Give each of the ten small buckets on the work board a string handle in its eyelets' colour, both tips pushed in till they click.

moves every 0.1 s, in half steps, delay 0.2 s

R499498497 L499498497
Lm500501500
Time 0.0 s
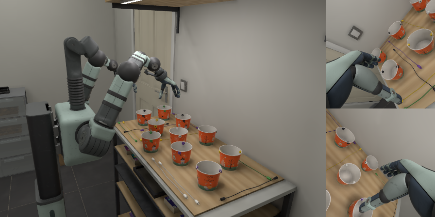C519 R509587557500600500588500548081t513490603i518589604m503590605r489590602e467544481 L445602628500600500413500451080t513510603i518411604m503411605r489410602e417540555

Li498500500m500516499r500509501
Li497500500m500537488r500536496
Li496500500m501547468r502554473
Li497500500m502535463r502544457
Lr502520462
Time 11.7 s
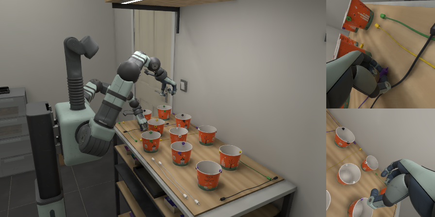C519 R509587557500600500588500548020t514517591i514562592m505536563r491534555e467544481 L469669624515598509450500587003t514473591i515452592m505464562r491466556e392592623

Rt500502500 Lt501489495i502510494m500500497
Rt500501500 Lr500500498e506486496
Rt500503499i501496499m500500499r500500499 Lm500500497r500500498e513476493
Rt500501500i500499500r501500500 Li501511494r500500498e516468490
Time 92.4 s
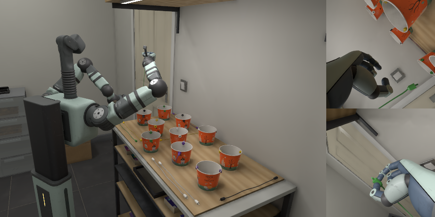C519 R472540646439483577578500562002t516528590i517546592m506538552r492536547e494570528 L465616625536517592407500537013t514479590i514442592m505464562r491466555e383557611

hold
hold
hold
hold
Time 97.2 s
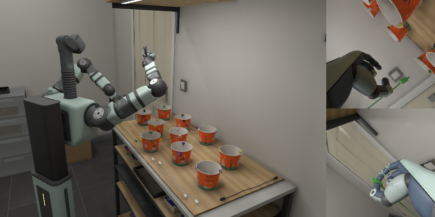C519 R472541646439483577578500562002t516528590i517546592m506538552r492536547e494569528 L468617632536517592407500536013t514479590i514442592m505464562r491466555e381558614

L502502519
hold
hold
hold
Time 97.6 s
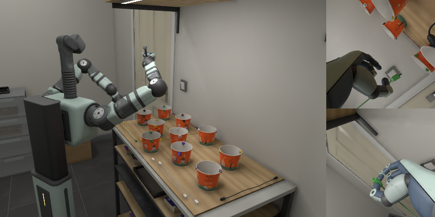C519 R472541646439483577578500562002t516528590i517546592m506538552r492536547e494569528 L469619639536517592407500536013t514479590i514442592m505464562r491466555e380559618

hold
hold
R496500498
hold
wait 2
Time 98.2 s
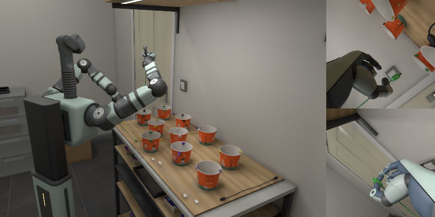C519 R472541646439483577578500562002t516528590i517546592m506538552r492536547e494569528 L469619639536517592407500537013t514479590i514442592m505464562r491466555e379559618

hold
L501504507508500497500
L506508514513500496500
L508510520519500494500
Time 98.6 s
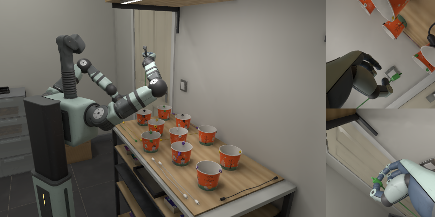C519 R472541646439483577578500562002t516528590i517546592m506538552r492536547e494569528 L469619639536517592407500537013t514479590i514442592m505464562r491466555e379559618

R498498499 L509510522520500492500
L509506527514500494500
L508502529508500497500
L504498520
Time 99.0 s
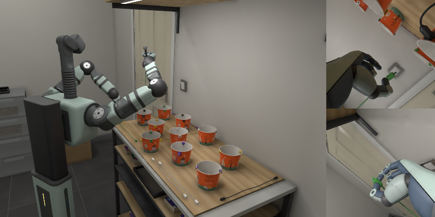C519 R472541646439483577578500562002t516528590i517546592m506538552r492536547e494569528 L472621643537503593407500537013t514479590i514442592m505464562r491466555e384562616

hold
hold
hold
hold
L496498503
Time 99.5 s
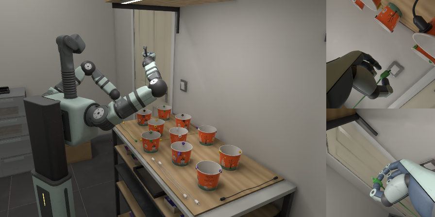C519 R472541646439483577578500562002t516528590i517546592m506538552r492536547e494569528 L473621647537501593407499537013t514479590i514442592m505464562r491466555e386562614

L495498506t500499501i500502500
Lt501496500i501505500
Lt501495500
Li501505500
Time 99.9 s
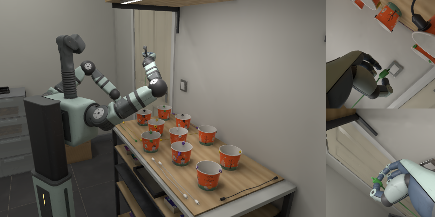C519 R472541646439483577578500562002t516528590i517546592m506538552r492536547e494569528 L473621648537501593407499537013t514479590i514444592m505464562r491466555e386562614

Li500505500
Lt500498500i500505500
Lt500498500i501505500
Lt500497500i501505500
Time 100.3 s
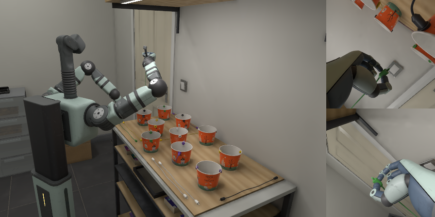C519 R472541646439483577578500562002t516528590i517546592m506538552r492536547e494569528 L473621648537501593407499537005t515474590i515450592m505464562r491466555e386562614

Lt500500499i500502499
Lt500496497i500505496m500500498r500500498
Lt501491495i502508494m500500497
Lt501490495i502509494r500500497
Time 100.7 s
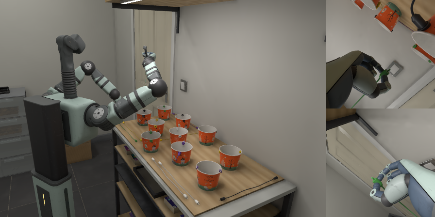C519 R472541646439483577578500562002t516528590i517546592m506538552r492536547e494569528 L473621648537501593407499537003t515474590i515453592m505464562r491466555e386562614

Lt501489495i502510494m500500497
Lt501489496m500500497r500500498
Lr500500498
Lm500500497r500500498
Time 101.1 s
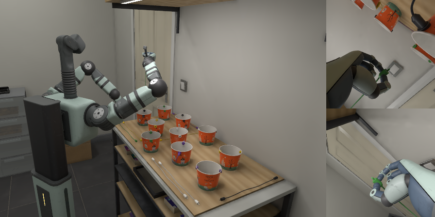C519 R472541646439483577578500562002t516528590i517546592m506538552r492536547e494569528 L473621648537501593407499537001t515472589i517453591m505464559r491466552e386562614

hold
Li502511494m500500498r500499498
hold
Lm500499498r500499498
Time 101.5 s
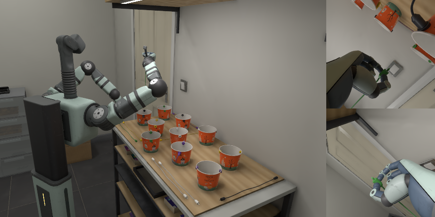C519 R472541646439483577578500562002t516528590i517546592m506538552r492536547e494569528 L473621648537501593407499537001t515472590i515453592m506463555r491466550e386562614

hold
hold
Lr500499499
hold
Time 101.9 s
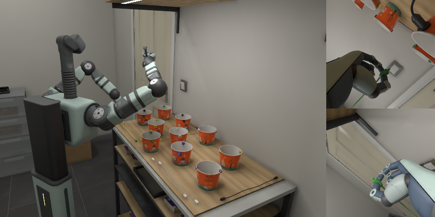C519 R472541646439483577578500562002t516528590i517546592m506538552r492536547e494569528 L473621648537501593407499537001t515472590i517454592m506462553r491465548e386562614

B500500498
B500500492
B500500483
B500500473
B500500464
B500500455
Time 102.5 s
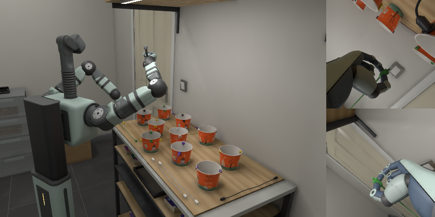C519 R475541644441483579580500560002t516528590i517546592m506538552r492536547e494569525 L475621646539501592408499539001t515472590i517454592m506462553r491464547e388562614

B500500447
B500500440
Lt502489495 B500499433
R496498500t502510496i501489493 B500499428
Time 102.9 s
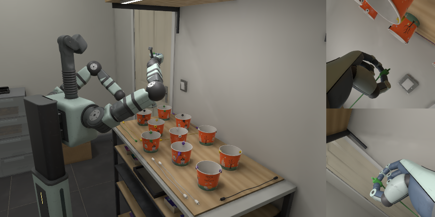C519 R486541633449483584586500551002t516528590i517546592m506538552r492536547e492570510 L486621634548501588412499548001t515472590i517454592m506462553r491464547e397562612

B500500423
B500500419
B500500418
B499499417
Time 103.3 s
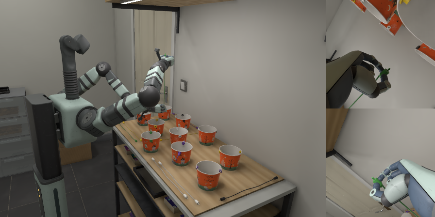C519 R506541605470483594595500530002t516528590i516546592m506538552r492536547e485570486 L507621606567501574426499567001t515472590i517454592m506462553r491464547e413562605

B499499417
B500500418
L496498500 B500500420
B500500424
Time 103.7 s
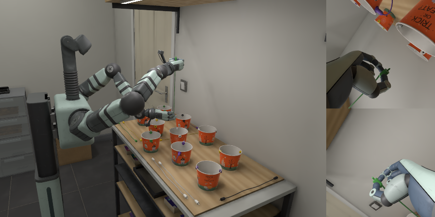C519 R518541576491483598600500509002t517528591i516546592m506538552r492536547e470569461 L519621577581501558442499581001t515472590i517454592m506462553r491464547e429562594

B500500429
B500500433
B500499440
B500499448
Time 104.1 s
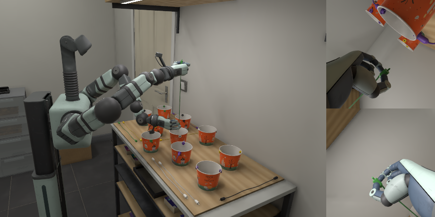C519 R524541538516483597599500484002t517528591i516546592m506538552r492536547e451569442 L525621539593501536464499593001t515472590i517454592m506462553r491464547e442562580

B500500457
Rt500511495 B500500465
B500500474
B500500484
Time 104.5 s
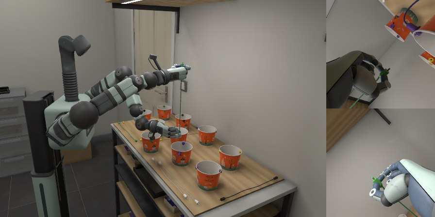C519 R523541514531483593595500468002t517528591i516546592m506538552r492536547e436569431 L524621515598501521479499598001t515472590i517454592m506462553r491464547e448562569

hold
Lt503489495i501511493
hold
hold
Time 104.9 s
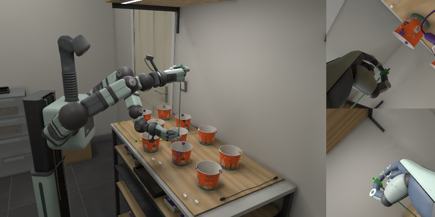C519 R521541506536483592593500463002t516528590i516546592m506538552r492536547e430569428 L523621507599501515485499599001t515472590i517454592m506462553r491464547e450562565

hold
hold
hold
hold
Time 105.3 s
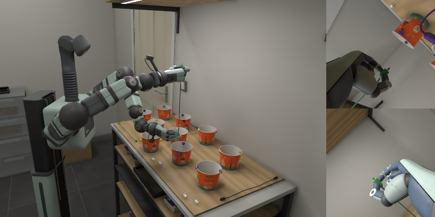C519 R521541507536483592593500464002t516528590i516546592m506538552r492536547e430569428 L523621507599501515485499599001t517472591i515454592m506462553r491464547e450562565

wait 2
R501512503495498502500t500512494i503488491 L487486509493498505500t501487493i503512492
R505528503487496503500t500515492i503485489 L473474513485494512500t501485491i503514490
R512542504482496504500t500516492 L462462521479492519500t501484491
R513550505479496507500t501517491i504484488 L456456525476490521500t501483490i504516489
